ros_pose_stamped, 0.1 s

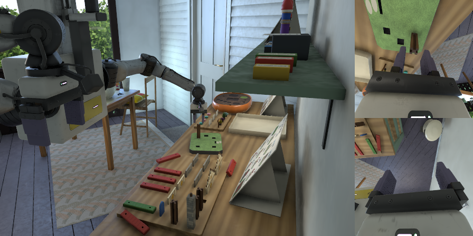R 312 -413 501, 0 0 -100, 0 -100 0, 94. L 367 661 135, 0 0 -100, -99 -16 0, 36. Base. Camera 664 -821 690, -26 91 -34, 96 27 -2
right_pose: {position: {x: 0.3119, y: -0.4134, z: 0.5009}, orientation: {x: 1.000, y: 0.000, z: 0.000, w: 0.000}}
right_gripper: {position: 0.0940}
left_pose: {position: {x: 0.3670, y: 0.6608, z: 0.1349}, orientation: {x: -0.762, y: 0.648, z: -0.002, w: 0.001}}
left_gripper: {position: 0.0362}
base: {forward: 0.0000, left: 0.0000, turn_left: 0.000}

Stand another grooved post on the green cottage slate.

left_pose: {position: {x: 0.3727, y: 0.6336, z: 0.1459}, orientation: {x: -0.759, y: 0.651, z: -0.001, w: 0.000}}
base: {forward: -0.0001, left: 0.0000, turn_left: 0.000}
